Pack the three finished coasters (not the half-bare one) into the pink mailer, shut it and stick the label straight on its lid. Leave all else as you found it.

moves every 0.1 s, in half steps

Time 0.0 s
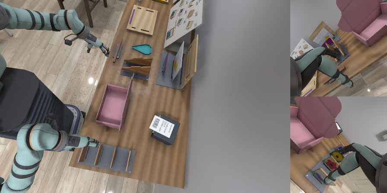C566 R465668270500600500600500491081t513490603i518589604m503590605e406667224 L465670385500600500400500509081t513510603i518411604m503410605e402671430

R498496500 L498496498
R498490500e501478486 L498490498e500472520
R496476499500500498500e499434462 L496476501e495420552
R496458499e497400452 L496458501500500498500e491380561
R494446499e497388460 L496446499e493368552
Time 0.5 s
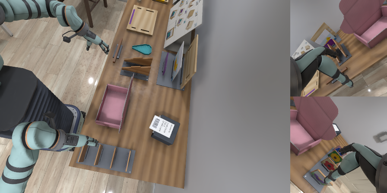C566 R465661270501600499600499491081t513490603i518589604m503590605e406654217 L465664385501600500400501509081t513510603i518411604m503410605e401655439

R496444499e497394470 L496444499e497376537
R498452498e494412481 L498452500e496400523
R500460500e492428487 L500460500e494418513
R500464500e492432491 L500462500e496424509
R498464500e492430491 L500464500e497424509
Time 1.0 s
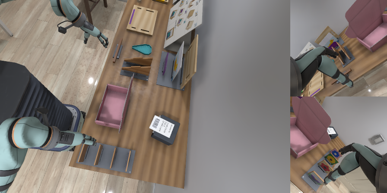C566 R465650270500600500600500491081t513490603i518589604m503590605e405630211 L465652385500600500400500509081t513510603i518411604m503410605e399627446

R498472498e490436492 L498472498e497430505
R500488498500500502500e493454493 L498486498e499450504
Re497480496 L498496500500500502500e500476502
hold
hold
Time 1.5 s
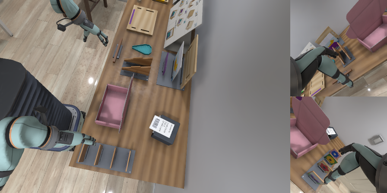C566 R466648270499600500600501491081t513490603i518589604m503590605e404620210 L465650385499600500400499509081t513510603i518411604m503410605e399615447

hold
R496494499
B505506497
B513517492
R503498506500500500500 B522528487
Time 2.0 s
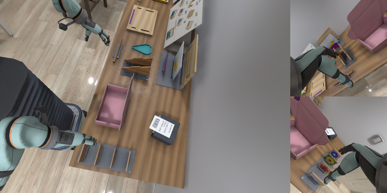C566 R467647271500600501599500489081t513490603i518589604m503590605e405620212 L469649386500600501401500511081t513510603i518411604m503410605e403615450

L511506512498500500500 B529537483
B534542481
B535542481
B531539482
B525531485
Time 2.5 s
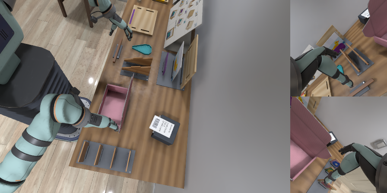C566 R486648285499600500598501482081t513490603i518589604m503590605e417620228 L496651399499600500402499518081t513510603i518411604m503410605e431616465

B516520490
B507509496
hold
hold
hold
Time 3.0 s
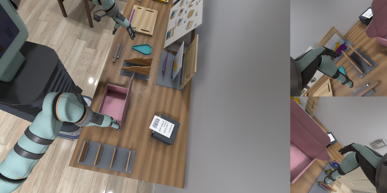C566 R486647285500600500598500481081t513490603i518589604m503590605e419619231 L498649399500600500402500519081t513510603i518411604m503410605e438615469

hold
hold
hold
hold
hold
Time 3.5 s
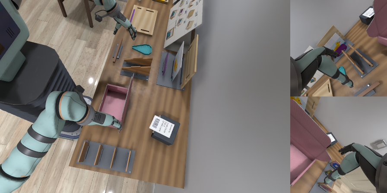C566 R488647286500600500598500481081t513490603i518589604m503590605e420620232 L499650400500600500402500519081t513510603i518411604m503410605e438616469

hold
R488522472496500501500t500502501i500498501m500497500
R478546446492500500500t500508501i500492501m500492500
R474554437490500501500t500511501i500489501m500488500
R473552435490500501500t500513500i500488500m500488500
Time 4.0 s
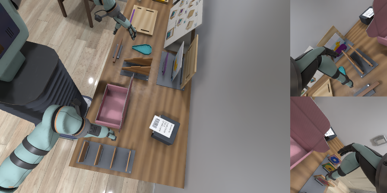C566 R484656277499600495598500481073t513496605i518581606m503582605e412623227 L499650400500600500402500519081t513510603i518411604m503410605e438616468

R471554435490498503500t500512500i500489500m500488500
R472554439490498503500t500512500i500489500m500488500
R476554444490500501500t500514500i500488500m500488500
R481554454492500500500t500512500i500489500m500488500
R486558466494500502500t500505500i500498500m500499500
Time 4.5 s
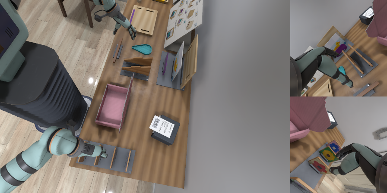C566 R478672260498599486598500482036t513515605i518564606m503564605e398626222 L499650400500600500402500519081t513510603i518411604m503410605e438616468

R490556480496500501500t501515497i500491498m500495499
R493532491t500502500i500497500m500497500
R498508499t500507498i500493499m500495499
Rt501517495i499486497m500491498
Rt500496501i500501500m500500501
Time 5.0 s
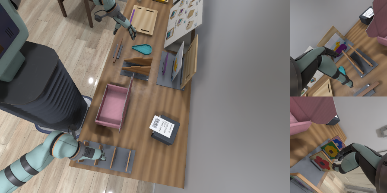C566 R477680257497599485598500482011t513531602i517551604m503556604e395629223 L499650400500600500402500519081t513510603i518411604m503410605e438616468

Rm500502501
hold
R498494501
R496494501
hold
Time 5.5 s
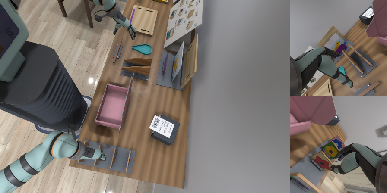C566 R476679258497599485598500482028t513519605i518559605m503560605e395629223 L499650400500600500402500519081t513510603i518411604m503410605e438616468

hold
hold
R498512501t500507500i500496501m500495500 L496498495500514494500t500495501i500505501m500506500
R498528501 L497500488503526489500t500489501i500511501m500511500
R498534501t500507500i500495500m500495500 L496502487504530486500t500489501i500512501m500512500
R498532501t500506500i500493500m500495500 L496502487502532487500t500488500i500512500m500512500
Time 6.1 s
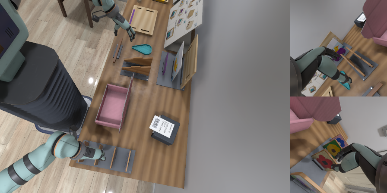C566 R476685258497599485598500482018t513525605i518555606m503555605e395632224 L499651398507600502406506534069t513501605i518421606m503420605e437617469

R498518501t500505500i500493500m500495500 L496502487502532487500t500489500i500511500m500512500
Rt500505500i500494500m500495500 L495502489502530487500t500489500i500510500m500511500
R498498501t500504500i500495500m500494500 L495502489502530487500t500491500i500505500m500503500
Rt500509497i500493497m500497498 L496502487502530487500t500499500i500501500m500501500
Rt500502500i500498500m500498500 L496502487503530489500t500499500i500502500m500501500
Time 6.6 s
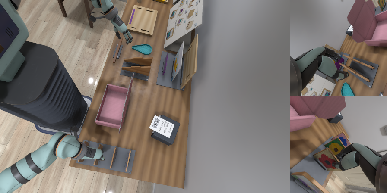C566 R476688258497599485598500482003t513532605i518547606m503548605e395633224 L498652394519598500422515560044t513488605i518433606m504431605e433620471

Rm500499500 L496502487503530489500t501486498i500511498m500507499
Rt500501500i500499500m500501501 L497502488502532487500t500499500i500502500m500502500
R498494501t500508497i500494497m500499499 L495502489502532487500t500492499i500505499m500504499
R498484501t501511495i499492496m500498498 L495502489504530486500t499505500i500495500m500499500
R498466501t500507497i499495498m500498499 L497502488504530486500i500497500
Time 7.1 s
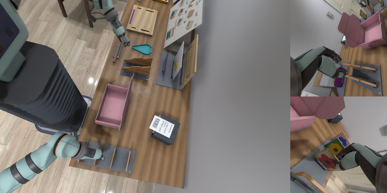C566 R476686258497599485598500482001t513533604i518546605m503548605e395633224 L498653391531595496445521581033t513482604i518438605m504436605e431620472

R498436499i499494498 L497502488503530489500
R498410501t501511496i500492497m500497499 L497502488503530489500e501506498
R500406506499498502500t502516494i500488495m500494498 L497502488502532487500
R501420510497492505500m500495498 L495502489502532487500
R504442520494486508500t502514495i499489496 L497502488502530487500
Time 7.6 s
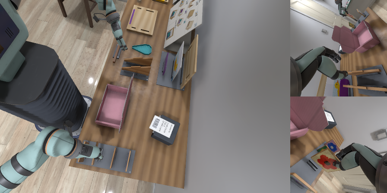C566 R477666259496599484599501485000t513534604i519546605m503547605e398622221 L498654387540591488474523594039t512486604i518435605m504435605e431621471

R507464531493478510500t502513495i498491496 L497502488502530487500
R509482539490472515500t502511496i498492497m501496498 L497502488502532487500
R509494545488470518500t502508498i498494498m501497499 L497502488504532486500
R510500549488468518500t501506498i499495498m500498499 L497502488504530486500
R509504554487464520500t501506498i499495498 L497502488503530489500
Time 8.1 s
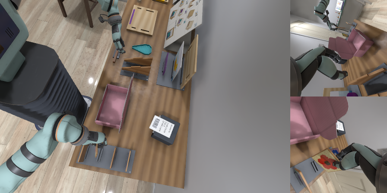C566 R479662269488595472598515510001t513533604i518546605m504547605e410620226 L498656383546586479505521598039t512486604i518435605m504435605e433623470

R510508556485460521500t501504499i500496499m500499500 L497502488503532489500
R509510560485458521500t501503499i500497499 L497502488504532486500
R508514564484456523500m501500500 L497502488504530486500
R508516564484456525500t501502499i500498499m500500499 L497502488502530487500
R508518566484454525500 L499502490502532487500
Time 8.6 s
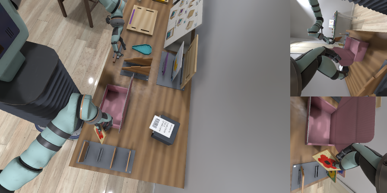C566 R482665284484587454584537540002t513532604i518546605m504548605e426622238 L498657380548582469533516593039t512486604i518435605m504435605e436628466

R508518566482452526500 L499502488502532487500
R508518566482452526500t501506499i499496499m500499500 L497502488504530486500
R507518567484454523500t501511497i499493498m500497500 L497500488505530488500
R506518565484454523500t501515495i499490496m500496499 L496500487503530489500
R506518565484454525500t501512496i499491497 L496502487502530487500
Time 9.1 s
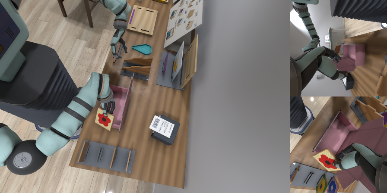C566 R485671302489574433547563562001t513533604i518546606m504548605e440622258 L498658377546577456561508579039t512486604i518435605m504435605e441631461

R506518565482452526500t501508497i500493497m500498499 L499502488504530486500
R504514559484456523500t501505498i500495498m500499499 L499502488503528489500
R502508537491474513500t501504498i500496498 L498498492502518493500
Rt501503499i499497499e501510518 L497496497
Rt500503499i499498499m500500501
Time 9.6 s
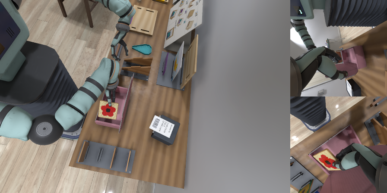C566 R487675316501563423512577563002t513532604i518546605m503547605e446623274 L498659374542574448577500563039t512486604i518435605m504435605e445632457

Rt501506498i500496498m500499500
Rt501508498i500494498
R498496499500498500500t501507498i500495498
Rt501507498
L496496499
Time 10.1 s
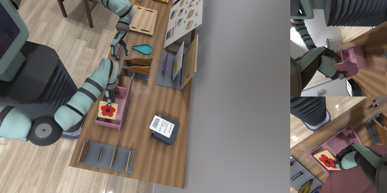C566 R487674315502564423511577563002t513533604i518546605m503548605e446624274 L498659374542574448577500563039t512486604i518435605m504435605e445632457

Rt500505499i500496499
Rt500504499
hold
Rt500503499i499497499m500500499
R499514498t500502499i499498499
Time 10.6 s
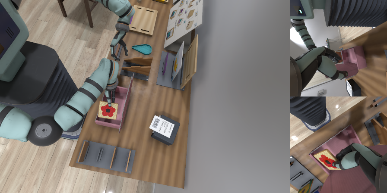C566 R487674315502564423511577563002t513532605i518546605m503548605e446624274 L498659374542574448577500564039t512486604i518435605m504435605e445632457

R501542496m500501500
R502558491
R504564491t501506498i500497499m500499500
R502556493t501510497i500494498m500497499
R499540498t502511496i500492497m500496498 L498496499
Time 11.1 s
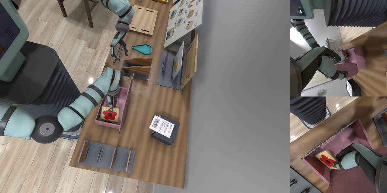C566 R488688314501563423511577563003t513532604i518546605m503548605e443632277 L498659374542574448577500564039t512486604i518435605m504435605e445632457

R498530509
R501526518t501509497m500497499
R502524520
R500520515
R499516511
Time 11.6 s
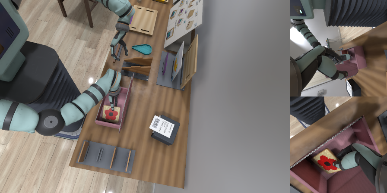C566 R489697318502563423511577563001t513533604i518546605m503548605e442636283 L498659374542574448577500564039t512486604i518435605m504435605e445632457

R498516509t501507498i499494498
R499512504
R499504502t501506498i499494498
Rt501505499i499495498m500498499
R498496499t501503499
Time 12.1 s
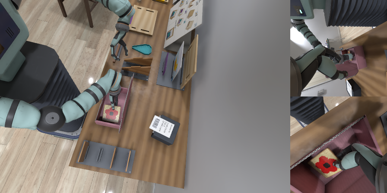C566 R489701320502563423511577563001t513534604i518547606m503548606e441637286 L498659374542574448577500564039t512486604i518435605m504435605e445632457

Rt501502499i500496498
R498496499500502500500i500497499
Rt500502500m500499500
Rt500501500i500499500
R498494499t500500501i499500500m500501500
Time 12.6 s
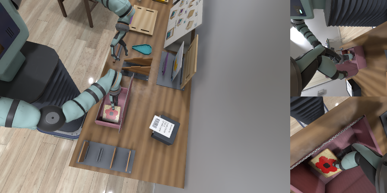C566 R489701320501563423512577563003t513532605i518547606m503549606e441637286 L498659374542574448577500564039t512486604i518435605m504435605e445632457

Rt500499500i500501500m500502500
R498494501t500498500i500502500m500502500
R498494501t500498500i500503500m500503500
R499494502502500499500t500494500i500506500m500505500
R498494509508500498500t500489500i500510500m500510500
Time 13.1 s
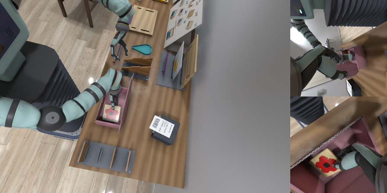C566 R490700320501564423512576563010t513529605i518551606m503552606e442636286 L498659374542574448577500564039t512486604i518435605m504435605e445632457

R500494515513500496500m500507500
R501488516516500498500
R498478515516500498500
R492464509510500497500t500498500
R488450501506500498500
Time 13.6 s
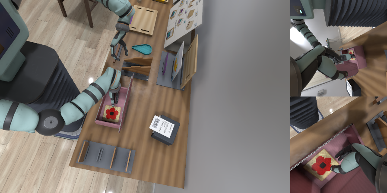C566 R490697324503572431514568572027t512520605i518559606m503559606e442636282 L498659374542574448577500564039t512486604i518435605m504435605e445632457

R486438496
R485432490502504499500
R484436480503510495500
R485444471504518493500
R488454458507526490500
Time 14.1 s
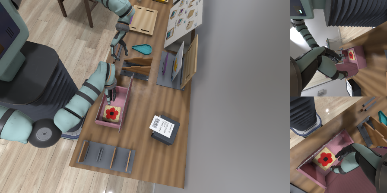C566 R486681322502575433520565573028t512519605i518559606m503559606e443629272 L498659374542574448577500564039t512486604i518435605m504435605e445632457

R489462447511534487500
R490472434513544482500
R489480426514552477500
R490484422516554477500e451508424
R490484420516554477500
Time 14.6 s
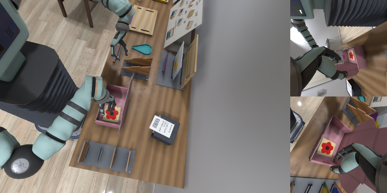C566 R483673304490584447562547563028t512519605i518559606m503559606e434628251 L498659374542574448577500564039t512486604i518435605m504435605e445632457

R490484420516554477500
R490486422518556476500
R490486420516556475500
R490486420516554475500
R490486420516554477500
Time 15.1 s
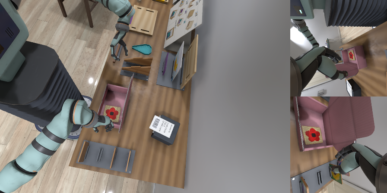C566 R481670282489594468594520526028t512519605i518559606m503559606e417628233 L498659374542574448577500564039t512486604i518435605m504435605e445632457

R490486422516554477500
R496490426514550477500
R505494430512542482500
R524500439509530487500
R539508447504518493500
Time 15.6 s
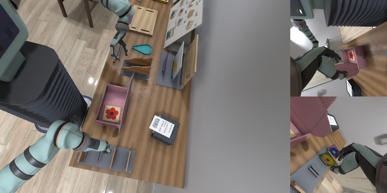C566 R483668263496599484599501485028t512519605i518559606m503559606e404627225 L497658374543574448577500564039t512486604i518435605m504435605e445632457

R546520458501508496500
R547528468
R534538480
R520544488
R507528496
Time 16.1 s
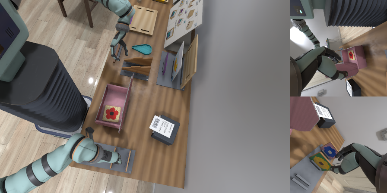C566 R493678254497599485598500481028t512519605i518559606m503559606e406631228 L498659374542574448577500564039t512486604i518435605m504435605e445632457

R500508500
hold
hold
R499512502t500504500i500495500m501496500
R498530501t500506500i500493500m501494500
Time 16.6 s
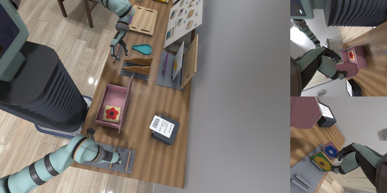C566 R494681255497599485598500482027t512519605i518558606m503559606e407632229 L498659374542574448577500564039t512486604i518435605m504435605e445632457

R498534501t500506500m500494500
R498530501t500505500i500493500m500494500
R496520501t500505500i500493500m500494500
Rt500505499m500494499
R498496501t500505500i500497499
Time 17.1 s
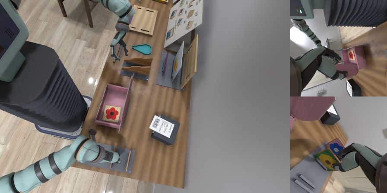C566 R494688255497599485598500482008t513528605i518548606m503549606e406636231 L498659374542574448577500564039t512486604i518435605m504435605e445632457

Rt500504499i500496499
Rt501513496i499491496m500496498
Rt500502500i500499500m500499500
Rt501509497i499494498m500497499
R498494501t502517493i499489495m500495498
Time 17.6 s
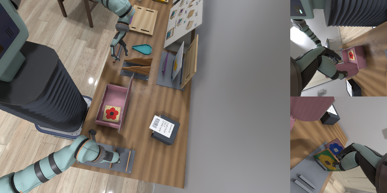C566 R494688255497599485598500482002t513531604i518546605m503546605e406636231 L498659374542574448577500564039t512486604i518435605m504435605e445632457

R498484501
R498466501t501513495i500490496
R498436501t501510496i500492497m501496498
R496410501t501509497m501497499
R493406506499496502500t501508498i499494498
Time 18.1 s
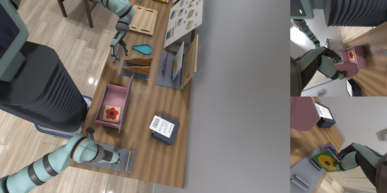C566 R494675255498599485598499482001t513532604i518545605m504546605e407630228 L498659374542574448577500564039t512486604i518435605m504435605e445632457

R489420513497492505500t501507498
R482442524494486508500t501506498i500495498m500498499
R473464537491480513500t500505498i500496498
R468484547490474515500t500503499i500497499m500499499
R463494554490468517500t500503499i500498499
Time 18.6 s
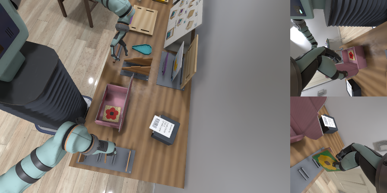C566 R488662262492597477600508498002t513531604i518545605m504546605e410623227 L498659374542574448577500564039t512486604i518435605m504435605e445632457

R469500559489466520500t500505499i499496499
R475504559487464520500t501507498i499495498m500498499
R484506561485462521500t501508497i499494498m500497499
R491508565484458523500t501507498i500495498
R498512567484456525500t501506498m500498499
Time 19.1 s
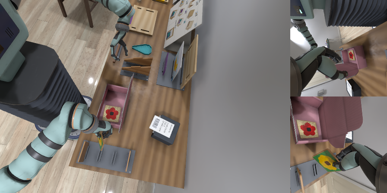C566 R482663279485590460591529530001t513532604i517545605m504546605e420622233 L498659374543574448577500564039t512486604i518435605m504435605e445632457

R505514567484454525500
R507516567484454525500t500506498i500496498
R507516567482454526500i499496499
R507516567482454526500
R507516567484454525500t501508498i499495498m500497499
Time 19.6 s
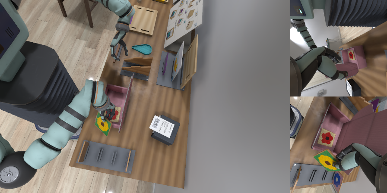C566 R484668295485579441564554555002t513532604i518545605m503546605e436622250 L498659374542574448577500564039t512486604i518435605m504435605e445632457

R507516567484454525500t501507498
R507516567484452523500t501506498i500496498m500498499e537510585
R505514567484452523500t500505499e531512587
R503514562484456523500t500504499i500497499m500499500
R502508535489474513500
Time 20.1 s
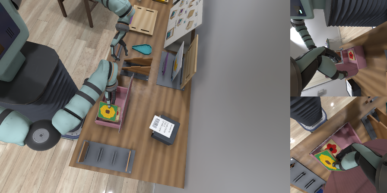C566 R487673315499564423515576564002t513531605i518545605m503546605e445624273 L498659374542574448577500564039t512486604i518435605m504435605e445632457

hold
R497498497502498499500t500503499
Ri500498499
R498496499t500502499m500500499
R498500499t500501500i500499500
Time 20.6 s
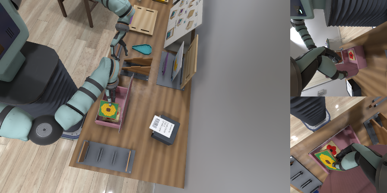C566 R488673316502564423512576563003t513531605i518546605m503546605e446624275 L498659374542574448577500564039t512486604i518435605m504435605e445632457

R499526496
R500552494t500506498i500496499m500499500
R502562491t501508497i500495498m500498500
R502562491t500506498i500496499
R501550496t500504499
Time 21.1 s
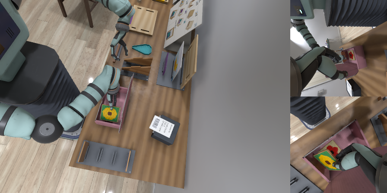C566 R488687314501563423512577563002t513531604i518545605m503546605e443632277 L498659374542574448577500564039t512486604i518435605m504435605e445632457

R499534502
R499526513i499497499
R500526523t500503499i499498499
R499522519i500499499m500499499
R499518513t500502500
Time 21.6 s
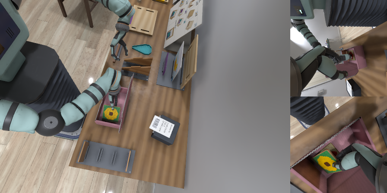C566 R489696318501563423512577563002t512531604i518545605m503546605e442636283 L498659374542574448577500564039t512486604i518435605m504435605e445632457

R500516508i500499500m500499500
R500514506t501503499i500498499
R499508504
Ri500498499
Rt500502500
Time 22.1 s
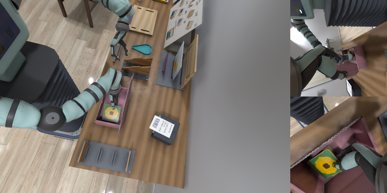C566 R490700320502564423512577563003t512531604i518546605m503547606e441637286 L498659374542574448577500564039t512486604i518435605m504435605e445632457

Rt500503499m500498498
Rt501505499i499497499m501497498
Rt501504499
R497496497
Rt501505499
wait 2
R496496499t500502499i500498499m500499499
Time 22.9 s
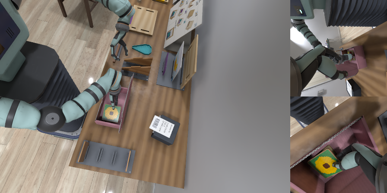C566 R490699320502564423512577563002t512531605i517546605m504547605e441637286 L498659374542574448577500564039t512486604i518435605m504435605e445632457

R496494499t500499500i500499500m500499500
R498494499i500501500m500501500
R498494501t500498500i500502500m500502500
R498494501t500498500i500503500m500503500
R499494502t500497500i500503500m500503500
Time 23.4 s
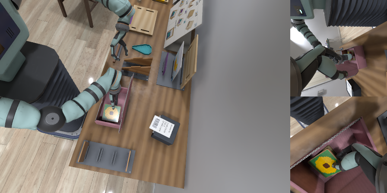C566 R490699320502564423512576563007t512529605i517548605m504549605e442637286 L498659374542574448577500564039t512486604i518435605m504435605e445632457

R498494509508500498500t500492500i500509500m500508500
R501494516516500498500t501491500i500511500m500510500
R501488516516500498500
R498480513513500496500
R491464507510500497500
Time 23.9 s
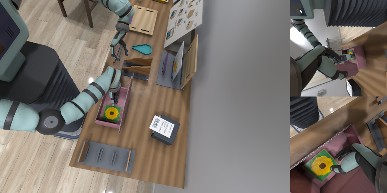C566 R490696325503572431514568572027t513520605i517559605m504559605e441637284 L498659374542574448577500564039t512486604i518435605m504435605e445632457

R488448501506500498500
R486438496
R485434490502504499500
R486436481503510497500
R485444471505518495500
